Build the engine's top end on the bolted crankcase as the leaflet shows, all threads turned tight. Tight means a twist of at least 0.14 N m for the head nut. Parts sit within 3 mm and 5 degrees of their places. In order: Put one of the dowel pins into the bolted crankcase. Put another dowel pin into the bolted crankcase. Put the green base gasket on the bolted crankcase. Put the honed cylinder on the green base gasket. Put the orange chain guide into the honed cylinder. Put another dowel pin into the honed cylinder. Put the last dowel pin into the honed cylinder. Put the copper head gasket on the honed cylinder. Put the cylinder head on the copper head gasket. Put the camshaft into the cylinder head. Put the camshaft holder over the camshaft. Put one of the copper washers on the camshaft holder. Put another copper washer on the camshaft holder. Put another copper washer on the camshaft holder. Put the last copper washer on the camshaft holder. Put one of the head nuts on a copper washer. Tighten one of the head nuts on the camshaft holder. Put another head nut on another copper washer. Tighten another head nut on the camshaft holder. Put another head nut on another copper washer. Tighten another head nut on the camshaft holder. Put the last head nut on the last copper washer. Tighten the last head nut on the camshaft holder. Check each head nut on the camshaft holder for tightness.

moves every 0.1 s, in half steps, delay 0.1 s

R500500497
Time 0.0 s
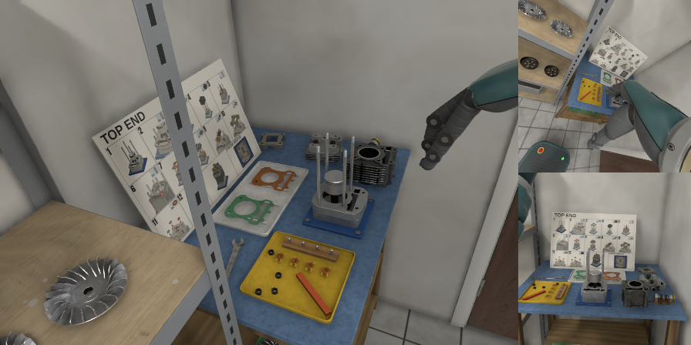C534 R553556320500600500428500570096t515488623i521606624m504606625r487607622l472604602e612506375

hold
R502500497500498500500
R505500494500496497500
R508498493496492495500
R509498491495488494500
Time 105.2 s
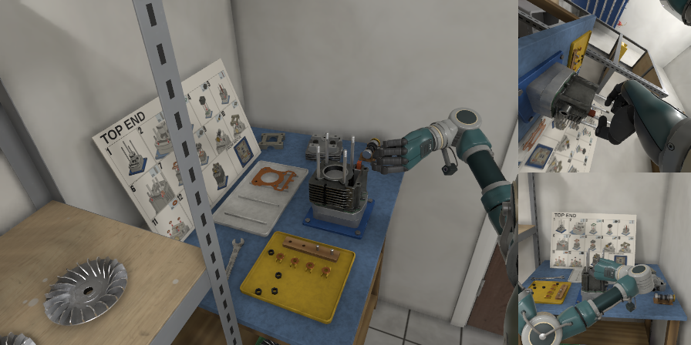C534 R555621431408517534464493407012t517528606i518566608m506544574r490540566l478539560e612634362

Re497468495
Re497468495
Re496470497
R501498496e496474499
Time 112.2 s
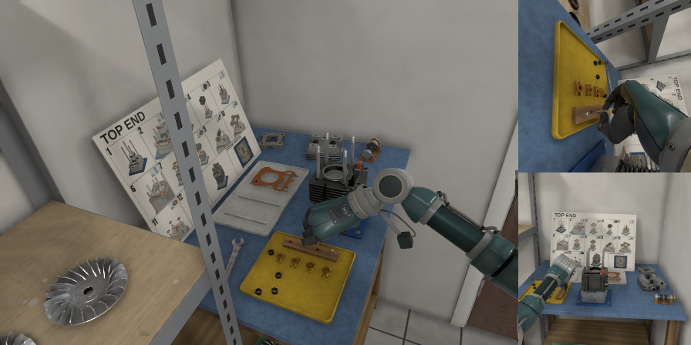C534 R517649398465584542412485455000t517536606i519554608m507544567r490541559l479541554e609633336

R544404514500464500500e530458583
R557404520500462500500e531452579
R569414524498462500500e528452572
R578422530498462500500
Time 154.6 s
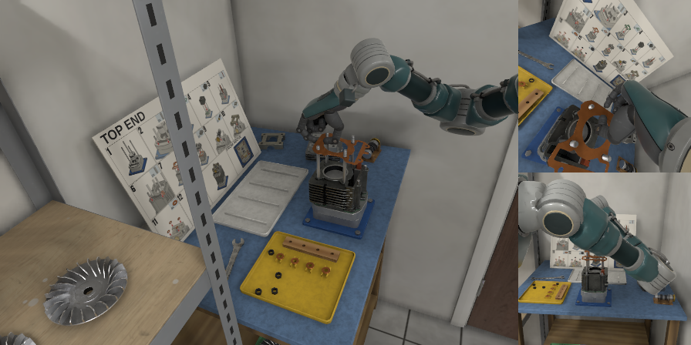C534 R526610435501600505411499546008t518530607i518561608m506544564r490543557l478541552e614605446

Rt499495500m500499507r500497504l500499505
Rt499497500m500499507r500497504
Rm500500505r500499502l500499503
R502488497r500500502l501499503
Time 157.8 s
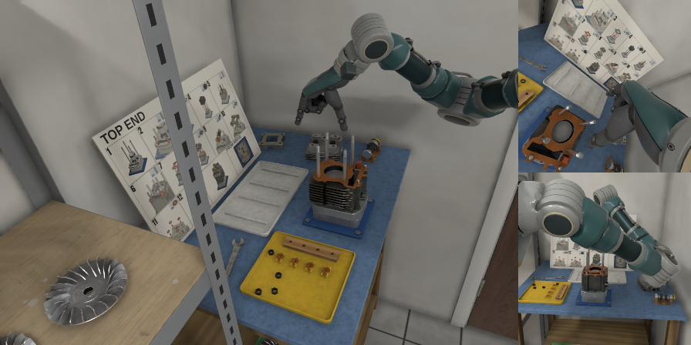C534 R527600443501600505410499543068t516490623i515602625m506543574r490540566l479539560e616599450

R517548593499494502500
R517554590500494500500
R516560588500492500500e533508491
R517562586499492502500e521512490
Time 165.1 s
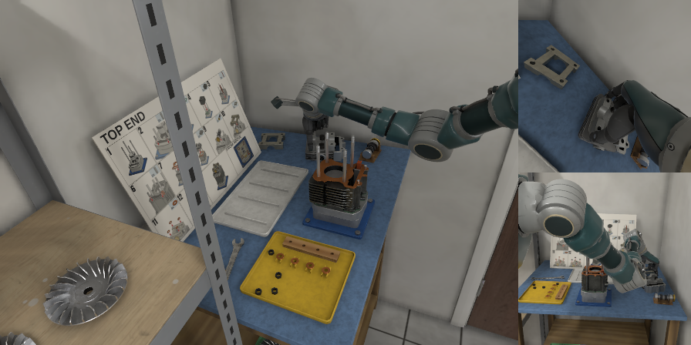C534 R529647507500600500524500597055t515500624i516595627m506545562r490542556l478542551e592613436

R508496510501536498500
R506498506501524498500
R503498502503514499500t505521500i499484501r500501499
hold
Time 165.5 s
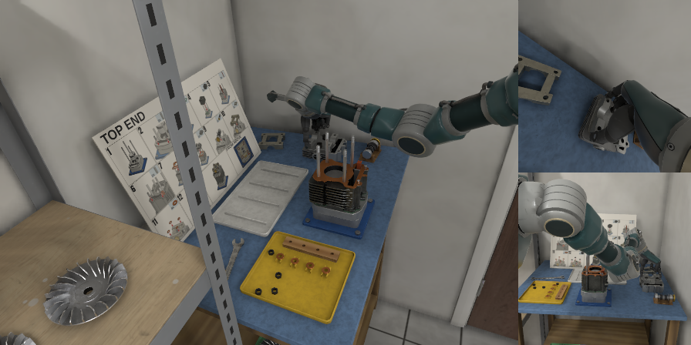C534 R530647510500600500549500587055t515500624i516595627m506545562r490542556l478542551e584608436

hold
R502496497501502498500
hold
hold
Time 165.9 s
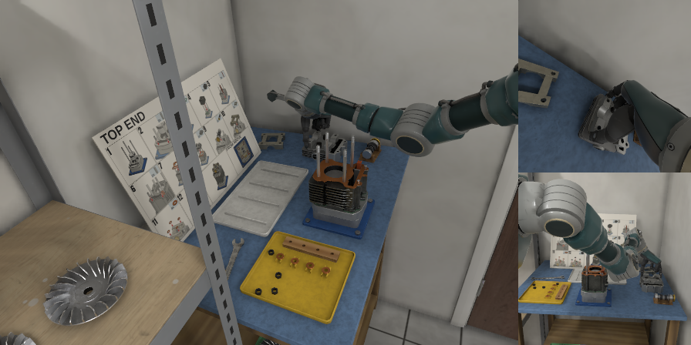C534 R530647510500600500551500586054t516501625i515594627m506545562r490543556l478542551e583608436

R499496497t502511501i500491502
Rt500501500i500499500
Rt500499500i500501500
Rt500499500
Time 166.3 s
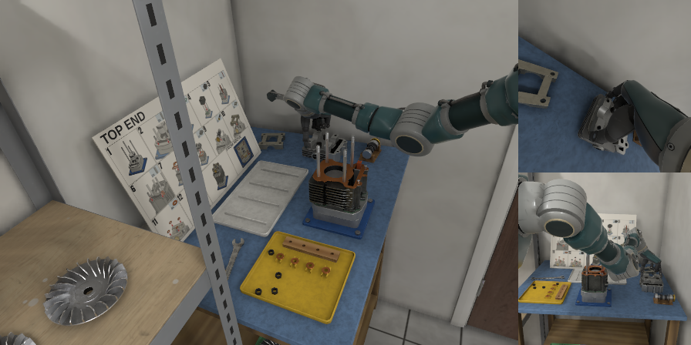C534 R530647510501600500552500586057t516500624i514597626m506545562r490543556l478542551e583608436

Rt500499500i500501500
Rt500498500i500502499
Rt500493500i500505499m500499504r500499502l500499501
Ri501507498m500499506r500498506l500500503
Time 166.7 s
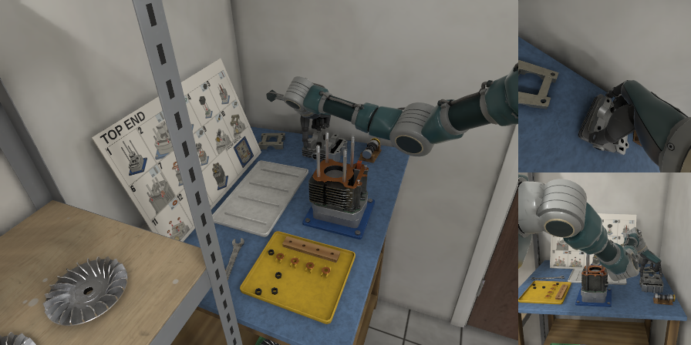C534 R530647510501600500552499586060t516497624i514598626m506545562r490543556l478542551e583608436

Ri501509497r500499504l500499504
Ri501505499m500500506r500498504l501498506
R502490497t499500500i500501500m500500506r500499505
R502474497i500498501m500499505l500500502
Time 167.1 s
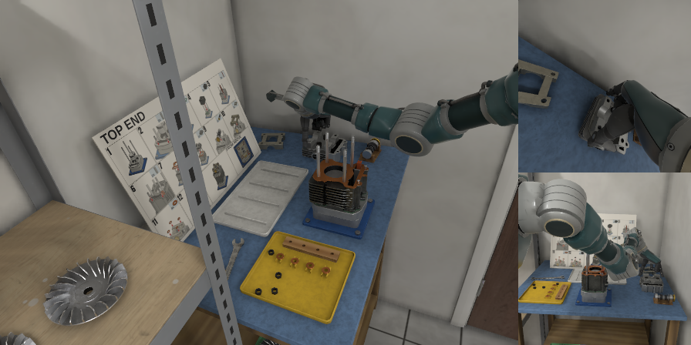C534 R530647510501600500552499586068t516491624i515604624m506544570r490540561l478540556e583608436

R501464498r500501503l500500502
R501466498m500500501r500500502
R501476498r500500501
R501484498
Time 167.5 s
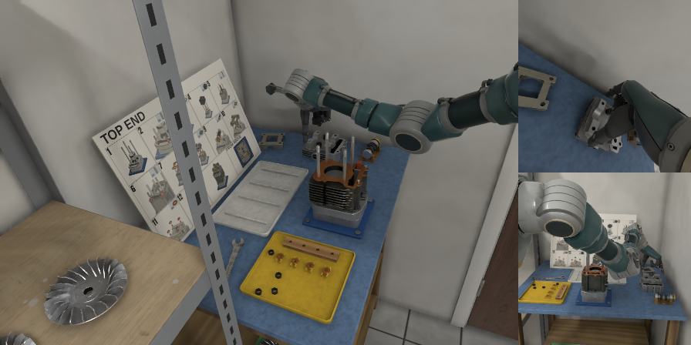C534 R530641510501600501552499586066t515491624i515602625m506543574r490540566l478539559e583607436

hold
hold
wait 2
R503498499 B500502500
R505498503 B500504500
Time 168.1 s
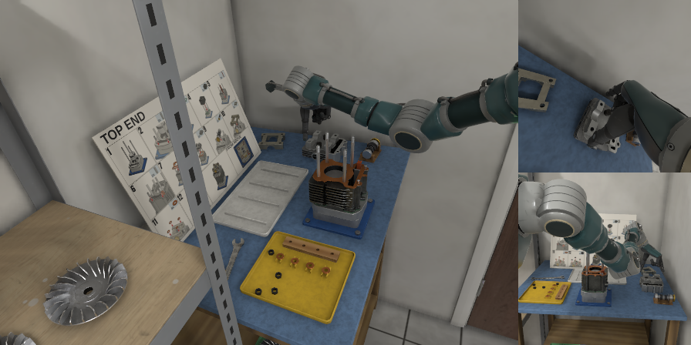C534 R530640510501600500552499586066t515491624i515602625m506544574r490540566l478539559e583606437

R507496507 B500506500
R508496510 B500508500
R509498516 B500510500
R512498518 B500511500
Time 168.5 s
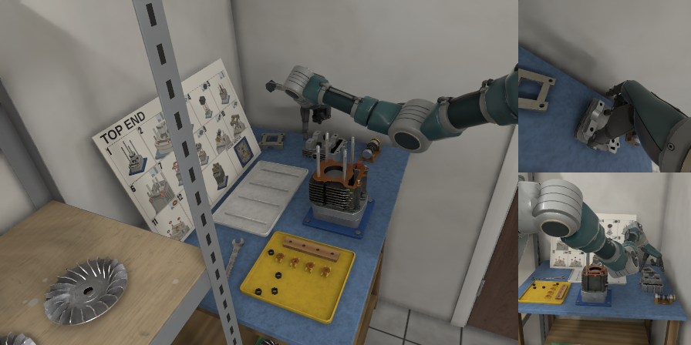C534 R530640510501600500552499586066t515491624i515602625m506544574r490540566l478539559e582605436

R513498521 B500513500
R513498523 B500514500
R515496524 B500515500
R515496524 B500515500
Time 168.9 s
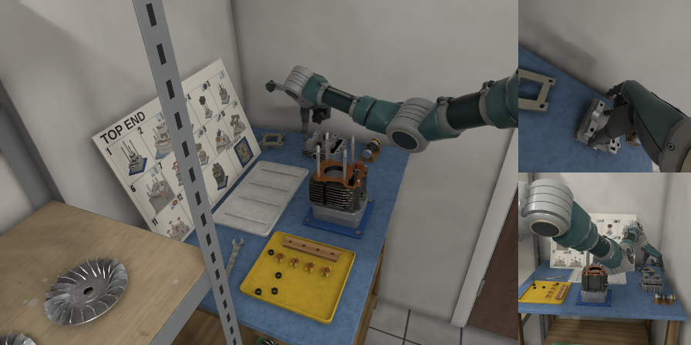C534 R530640510501600500552499586066t515491624i515602625m506544574r490540566l478539559e580603433

R517498526 B500516500
R517498526 B500516500
R517498526 B500516500
R515498524 B500516500
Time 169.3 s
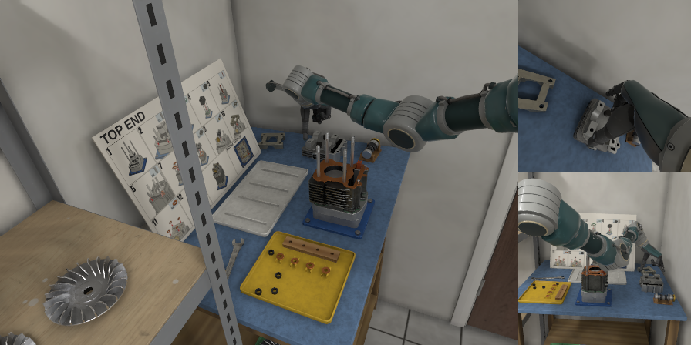C534 R530640510501600500552499586066t515491624i515602625m506544574r490540566l478539559e577600429

R515498524 B499515500
R513498523 B499514500
R513496521 B500513500
R512496518 B500512500
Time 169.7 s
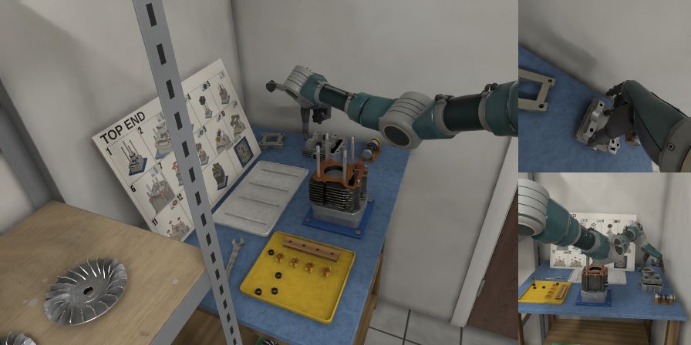C534 R530640511501600500552499586066t515491624i515602625m506544574r490540566l478539559e573596425

R510496514 B500510500
R511498509 B500508500
R507498507 B500506500
R505498503 B500504500
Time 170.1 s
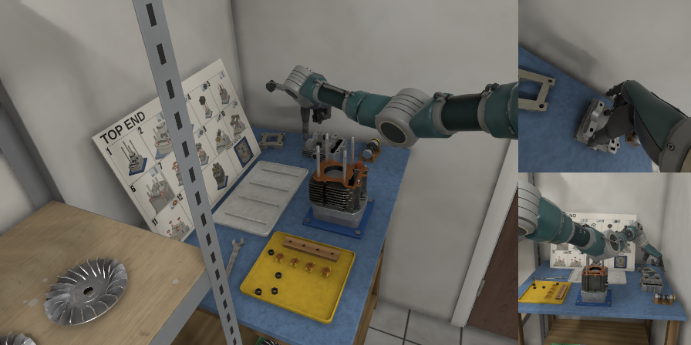C534 R530640510501600500552499586066t515491624i515602625m506544574r490540566l478539559e570592422

hold
hold
hold
Ri500501500m500500501
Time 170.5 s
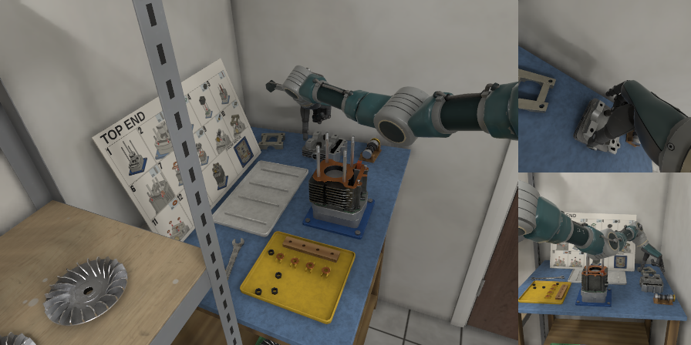C534 R530640511501600501552499586066t515491624i515602625m506544574r490540566l478539559e569591422

Rt500499500i502502500m499501514r500500503l501499501
Rt500498499i504503499m498515536r499500526l502497517
Rt500497499i505503499m498546547r497525551l499511540
Rm499558535r497555551l493544546
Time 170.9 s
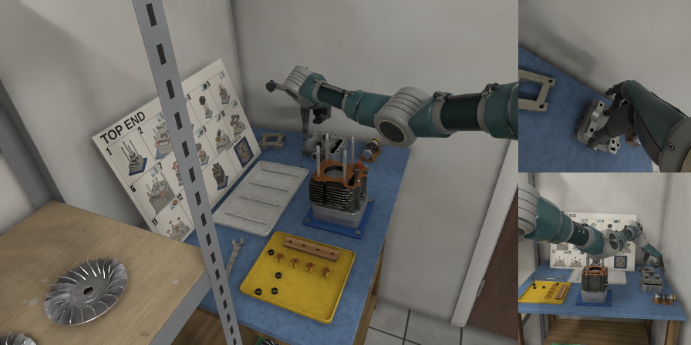C534 R530640511501600501552499586072t515490623i518604625m505549601r490537582l480536569e570591422

Rm500547515r498565528l492564526
Rm500523501l494550505
Rt500499500m500508499r501519498l499526493
Rr500506499l500510495
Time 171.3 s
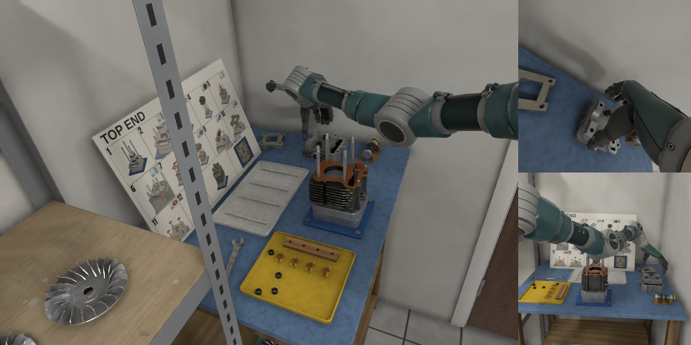C534 R530640511501600501552499586096t515488623i521606624m504604626r487601623l472595607e570591422

hold
R506498494503492499500t500510501i500489501m500494500r500495499l500495503
R510498492506478499500t500512501i500484501m500488500r500489500l501492504
R519500489507462500500t500515501i500485501m500488500r500489500l501491504
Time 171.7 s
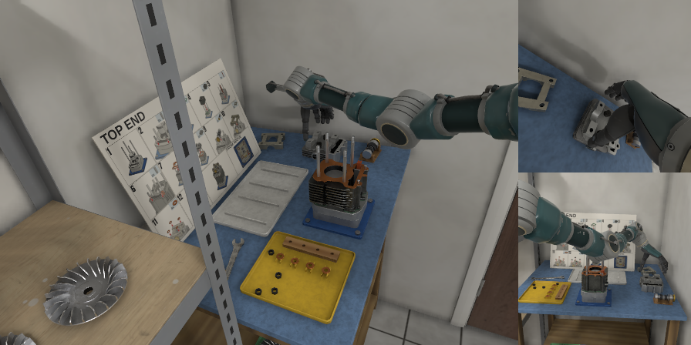C534 R530640510501600501550498587096t515490624i521603624m504605625r487605622l472603603e571593422

R526500486512444501500t500513500i500487500m500488500r500488500l501492503
R530502484516434501500t500512500i500494500m500488500r500489500l500493503
R530502484515430503500t500506500i500495500m500489500r500489500l500490502
R532502485514430504500t500505500i500497500m500495500r500495500
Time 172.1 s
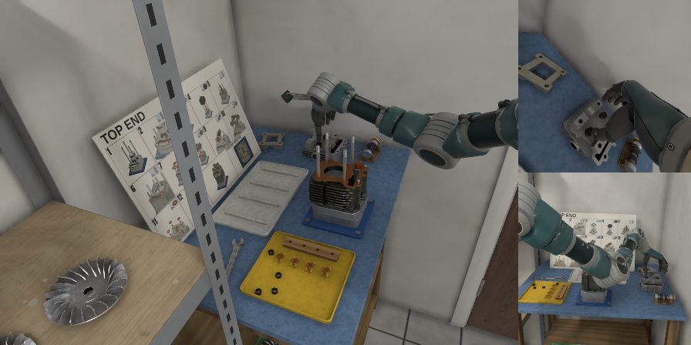C534 R536641508498599512508488599061t515509624i521584625m504587625r487588622l473591609e591607420

R532502485514430507500t500502500i500498500m500501500r500496500
R532502485512428511500t501510499i500494500m500499500
R531500487511428512500t500501500i500499500m500499500r500498500e609466506
R531500490510434514500t500508500i500495500m500495500e585462506
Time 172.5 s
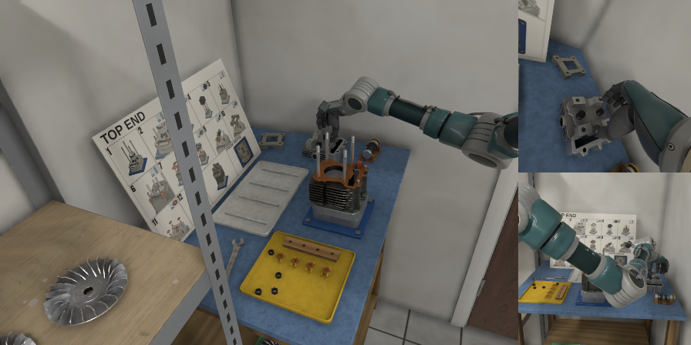C534 R542641506486597518459478588051t515516624i521580625m504584625r487583622l473584609e617609418

R530500491508440513500t500496500i500502500m500498500e554474502
R526500493506446513500e529482503
R525500495504452512500t500495500e508492503
R521498497504460512500
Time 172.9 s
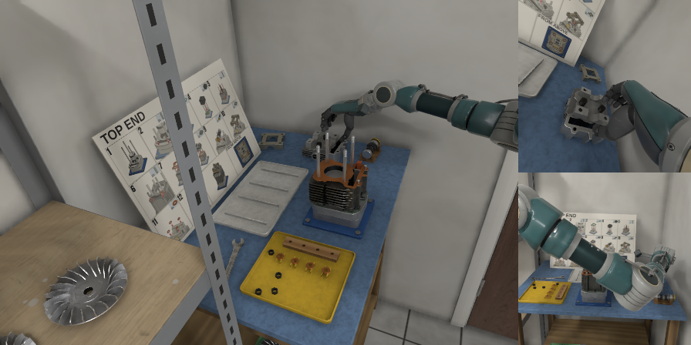C534 R546642504472595515430469565051t515515624i521580625m504581625r487582622l473584609e631603419

R513498494502472508500
R506498494501486506500
hold
hold
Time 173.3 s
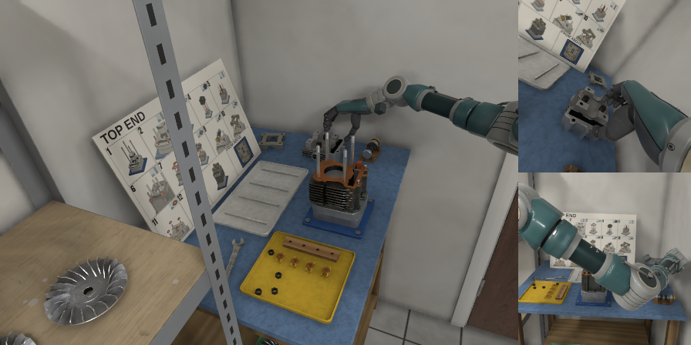C534 R549642504463592510420463548054t515513624i521581625m504581625r487582622l473584609e629604419

hold
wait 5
R494508479
R488518461
R488520461
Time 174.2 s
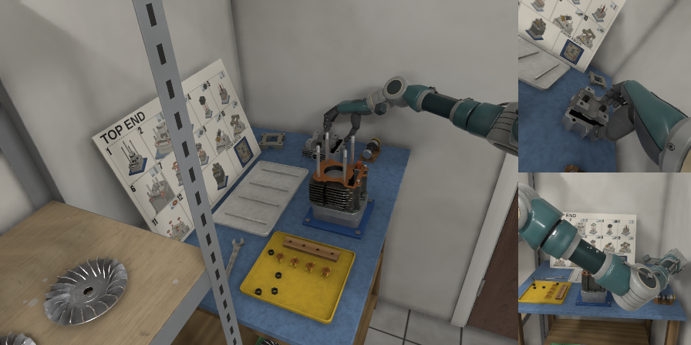C534 R548642503463592510420463548054t515513624i521581625m504581625r487582622l473584609e630605418

R493512474
R497508486
R500510493
R499512497
